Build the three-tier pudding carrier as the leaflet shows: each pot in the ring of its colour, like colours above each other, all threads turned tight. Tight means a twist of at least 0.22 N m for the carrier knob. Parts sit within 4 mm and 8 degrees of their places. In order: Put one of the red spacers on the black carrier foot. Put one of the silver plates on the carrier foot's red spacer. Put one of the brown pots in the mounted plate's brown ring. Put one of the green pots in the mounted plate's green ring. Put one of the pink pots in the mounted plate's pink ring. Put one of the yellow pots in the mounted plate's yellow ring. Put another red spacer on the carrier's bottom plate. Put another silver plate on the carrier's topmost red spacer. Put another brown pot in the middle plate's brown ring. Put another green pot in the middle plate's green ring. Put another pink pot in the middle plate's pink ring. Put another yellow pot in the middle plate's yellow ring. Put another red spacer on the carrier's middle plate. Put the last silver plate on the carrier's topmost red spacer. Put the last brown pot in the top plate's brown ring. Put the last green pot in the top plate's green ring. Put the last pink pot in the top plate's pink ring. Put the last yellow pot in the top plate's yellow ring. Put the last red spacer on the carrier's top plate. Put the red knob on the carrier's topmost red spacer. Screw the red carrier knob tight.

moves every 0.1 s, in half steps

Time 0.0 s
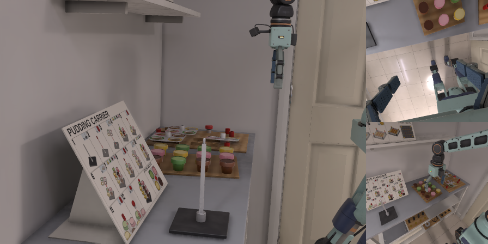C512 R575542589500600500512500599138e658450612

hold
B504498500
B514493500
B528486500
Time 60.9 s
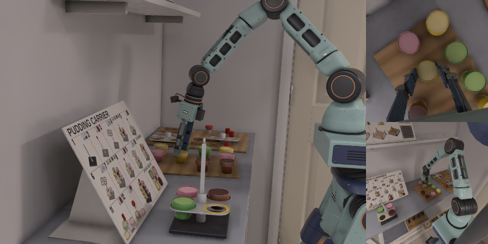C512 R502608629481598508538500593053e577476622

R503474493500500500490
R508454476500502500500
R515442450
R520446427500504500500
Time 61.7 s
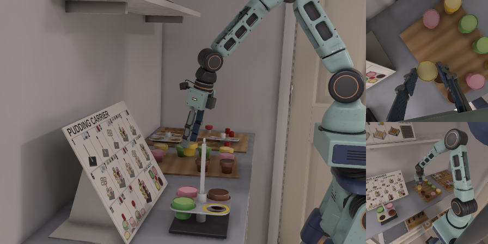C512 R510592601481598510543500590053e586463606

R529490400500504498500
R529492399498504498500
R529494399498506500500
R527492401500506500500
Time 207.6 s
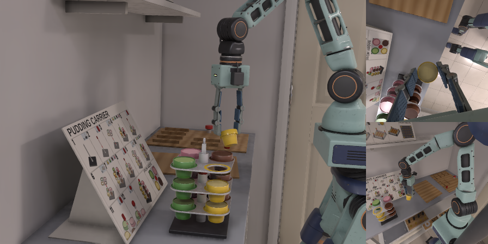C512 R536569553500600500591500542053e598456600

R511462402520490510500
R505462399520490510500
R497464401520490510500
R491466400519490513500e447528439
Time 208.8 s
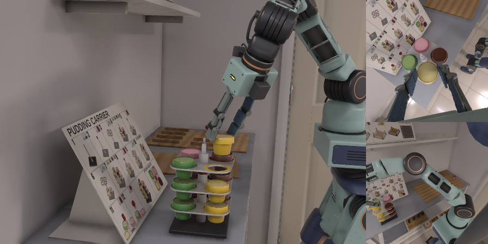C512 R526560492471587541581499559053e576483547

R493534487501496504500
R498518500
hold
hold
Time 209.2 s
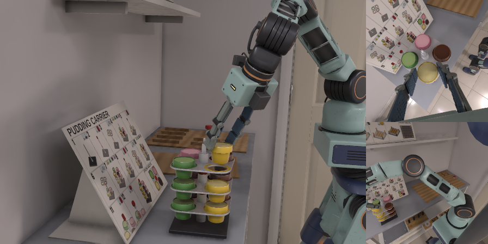C512 R526564491469586540580500560053e576485545

R500500500
R498504500
R496508501
R494510501
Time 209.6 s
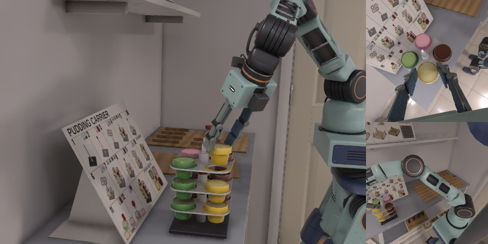C512 R525565491470587540580500560053e575485545

R496510501
R496510503
R498510502
R498512500
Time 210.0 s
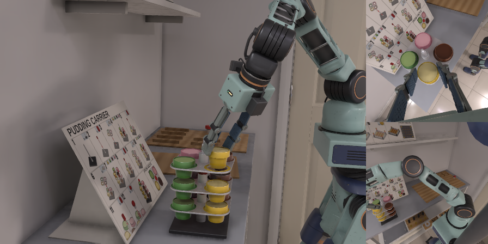C512 R524567492470587540580500560053e575486545

R500512500
R500510500
R500510500
R500510500
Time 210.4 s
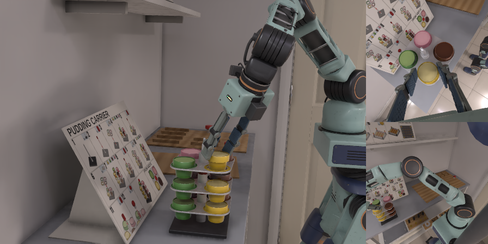C512 R524570492470587540580500560053e574486544

R500510500
R500510500
R500510500
R500510500
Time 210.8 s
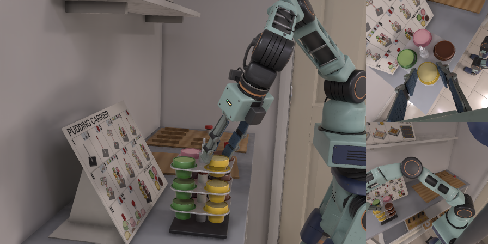C512 R524572492470587540580500560053e574487544

R502512500
R502512500
R500510500
R500510500
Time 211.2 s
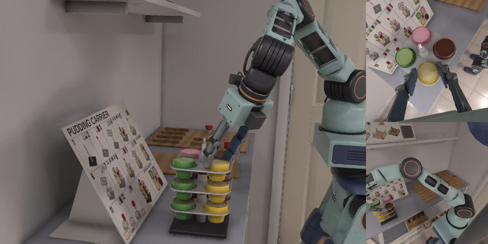C512 R524575492470587540580500560053e574488544

R500510500
R500500500
hold
hold
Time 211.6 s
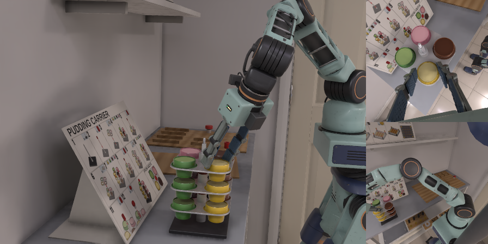C512 R524575492470587540580500560053e573488543

hold
hold
hold
hold
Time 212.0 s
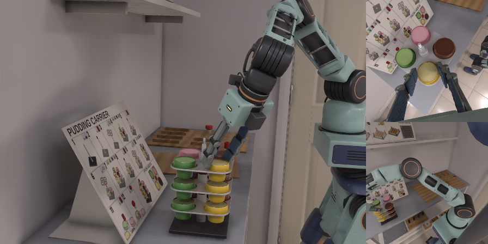C512 R524575492470587540580500560053e573488543

hold
R502500502
R505498503
hold
hold
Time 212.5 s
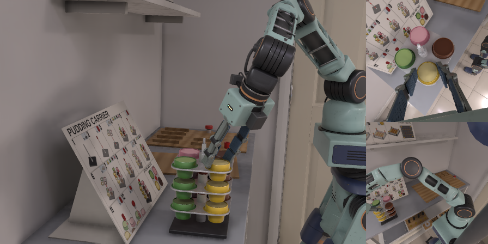C512 R525575492470587540580500560053e574487544

hold
R498502498500502500514
hold
hold
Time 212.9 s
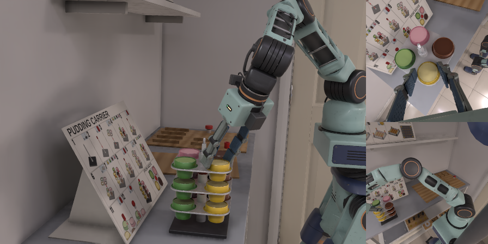C512 R525575492470587540580500560061e574488543

hold
R500496500
R502480502
R507460505
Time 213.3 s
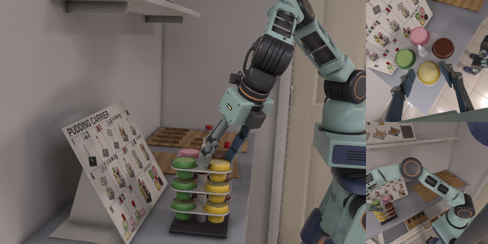C512 R525573492470587540580500560067e574487544

R524444520
R542444539498498498500
R549474564497498496500
R544506587497500496500e521440575
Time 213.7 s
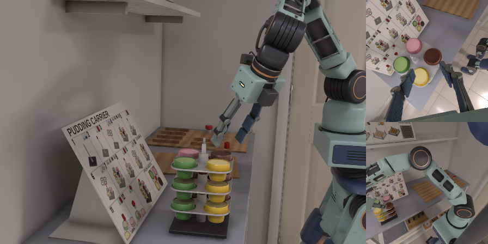C512 R533563501470587538580501561067e580475553

R529522598497502496500e522448579
R521522606497502494471e529452576
R516522605497500494500e534456571
R513522606497500496500e539460566
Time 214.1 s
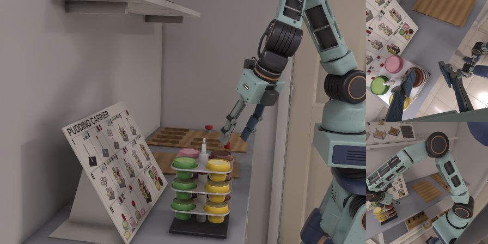C512 R538568523472589536580501561060e586464570

R509522606497500496500e544464561
R507520607497500494500e547468552
R507520607e550470545
R509520606497502496500e550474539
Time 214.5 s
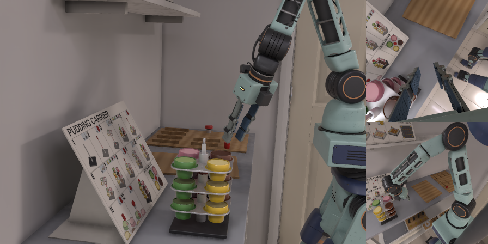C512 R540573547474591533579500561038e597456582

R509520606497500496500
R507520609497500496500
R507520609497500496500
R507520607497500496500
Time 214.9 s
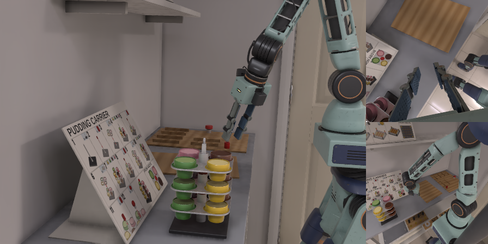C512 R542578571476592530580500561038e609452588

R509520606497500496500
R509520608497500496500
R509520606497500496500
R507520609497500496500
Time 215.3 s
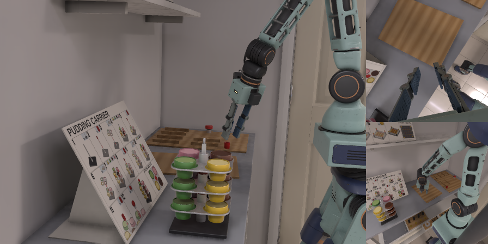C512 R544582594479594527579500561038e615450591

R507520607497500496500
R509520606
R509520608499500496500
R509520608497500496500
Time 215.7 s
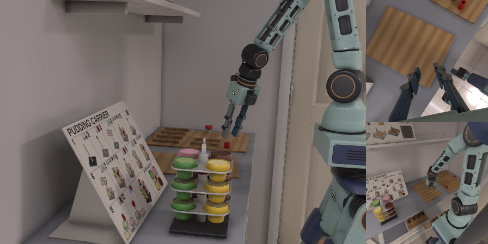C512 R546587618481595525579500561038e613451597

R507520609497500496500e486510554
R509518608498500498500
R509518608498500498500
R509520608497500496500
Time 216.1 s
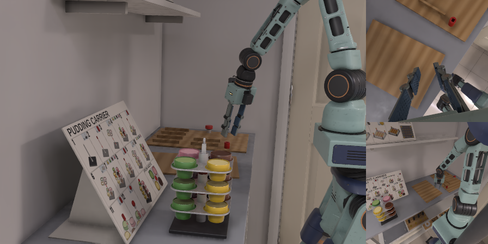C512 R548591641483596521579501561038e611454610

R509520608
R509520606497500496500
R508518604e503532577
R506518605498500498500e509534576
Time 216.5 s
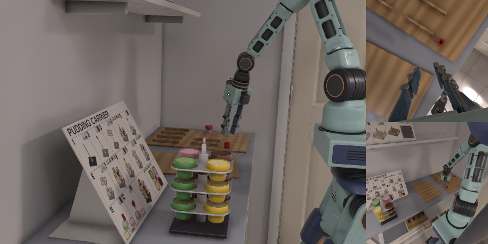C512 R549596665485597518579500561038e610460627

R507518600498502498500e508536570
R507516588500500498500e505534558
R504512564500500498500
R502506540
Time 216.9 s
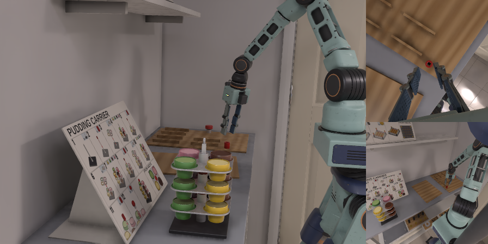C512 R551600684487598516579500561038e612467641

R501502518
R501500504
hold
hold
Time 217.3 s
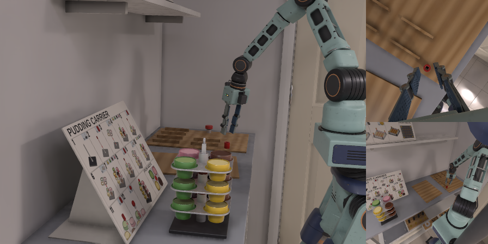C512 R551600686487598516579500561038e612468642

R498514500
R498528498
R498542498
R498546498502498500500
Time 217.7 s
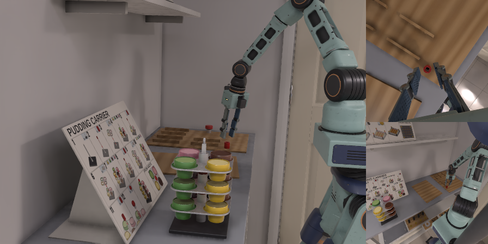C512 R551605686487598516579500561038e609471644

R498538500
R500526500500500500500
R500512500
hold
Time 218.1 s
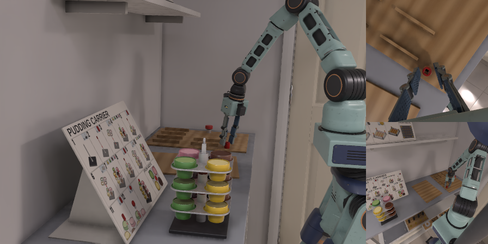C512 R550612686487598517579500562038e605474646

hold
R500498500500500500475
hold
R500500500
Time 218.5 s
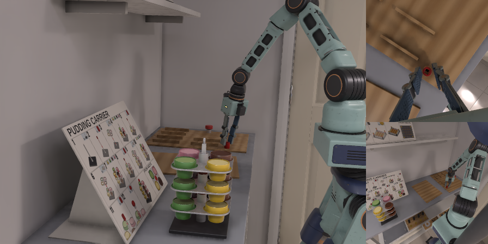C512 R550611686487598517579500562025e605473645

hold
hold
hold
R500498498
R499482496
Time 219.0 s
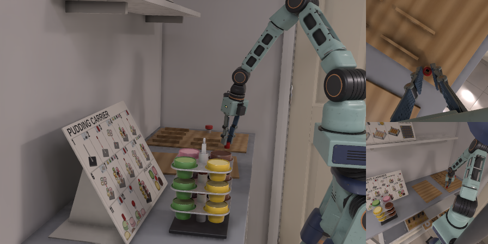C512 R550611686487598517579500561023e605473645

R498462488500496500500
R494444469500490500500
R487434445500484500500
R483436426500480498500e528462454
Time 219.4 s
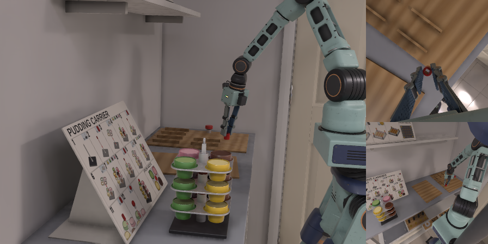C512 R548598677485598516573499568023e610466638

R481446414500476498500e524466455
R478458409498474498500
R477464405498472498500
R477468403498472500500
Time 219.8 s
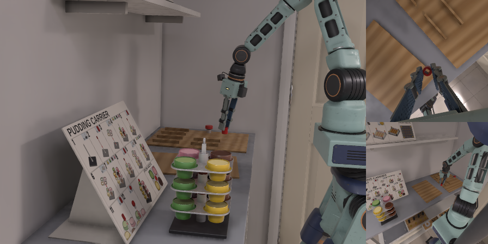C512 R544589657484598513558499581023e614459627

R476470401498472500500
R476470401498470498500
R477472403498470498500
R476472401498472500500e510488467
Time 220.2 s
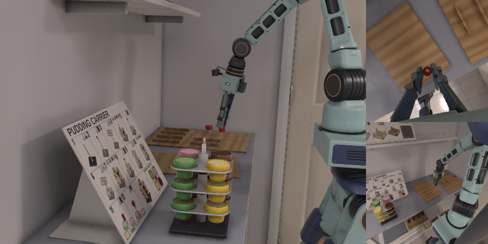C512 R539582635481598509539499592023e616455617

R476470399498472500500e508490470
R478470400498472498500e504490471
R476470401498472500500e502492471
R476470401498470500500
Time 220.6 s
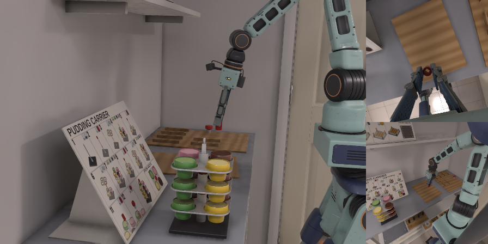C512 R534575613480598505519499598023e617452609

R476470401498472500500
R477470403498472498500
R475470403498472500500
R477470403498472500500
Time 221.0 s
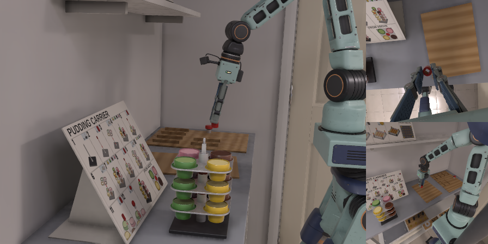C512 R528568592479598500497499600023e616452605

R476470401500472500500e479506506
R476470401500472500500
R477470403498472500500
R478470400498470500500
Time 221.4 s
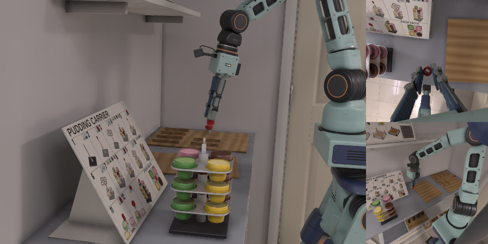C512 R523561570480598496476499597023e610453606

R477470405498472500500
R477470405498472500500
R477470403498472500500
R477470403498472500500e438524496
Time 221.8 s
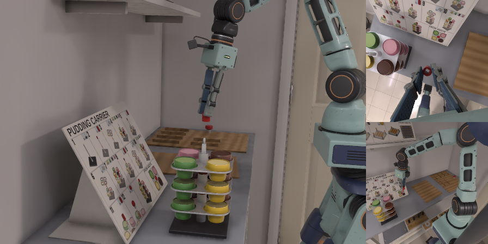C512 R519555549482598491455500589023e599457605

R477468403498472500500e435528492
R481472412500476500500
R483476422500478500500
R487482443498484502500
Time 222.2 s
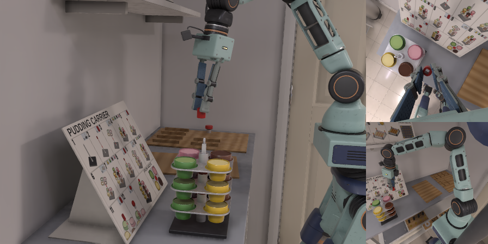C512 R514549530484598489440500580023e586462601

R491488465498490502500
R497494484
R499500496498498500500
hold
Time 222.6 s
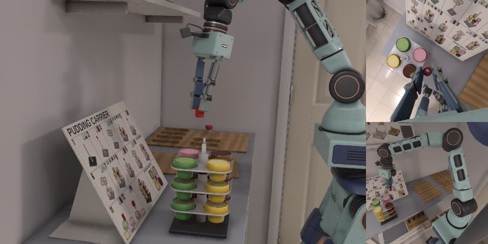C512 R513548527484598487437500578023e584464599

hold
R502500481
R506502456
R509506429
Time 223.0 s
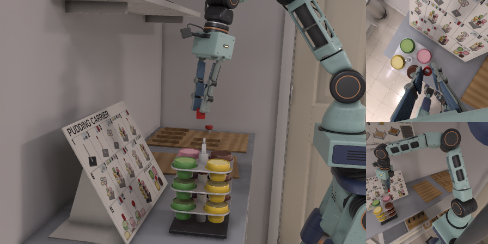C512 R514549521484598487437500578023e582464597

R511510412e466522452
R509518413
R509526429
R504532460
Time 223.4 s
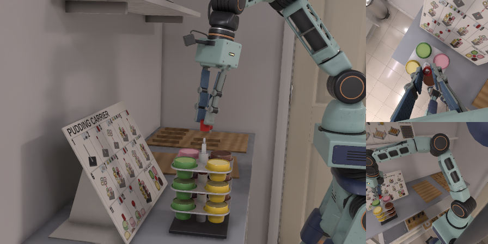C512 R516553504484598488437500578023e575469586

R502534487
R500532502
R500528502
R500520500
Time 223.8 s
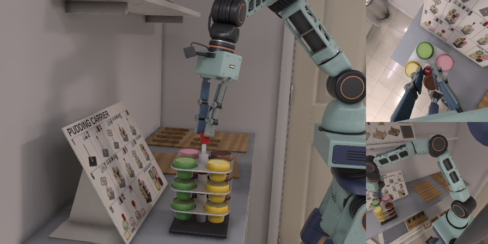C512 R517560504484598487437500578023e573471585

R500516500
hold
R500504500
hold
hold
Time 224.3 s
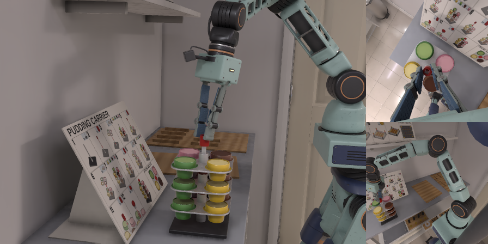C512 R516562504484598487437500578023e573471585

R500510500
R500520500
R500522500
R500516500500500500515
